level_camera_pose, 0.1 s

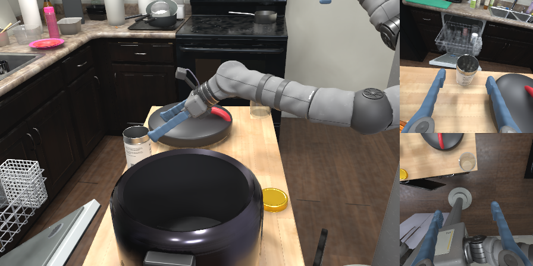R 381 203 1265, 0 100 0, 3 0 100, 124. L -127 489 941, -79 59 15, 18 0 98, 105. Camera 1543, -1 48 88, 100 3 0
R595551566500600500503500600124 L468622485421559515518500598105

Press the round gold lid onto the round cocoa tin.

L464625486417553515518500598105
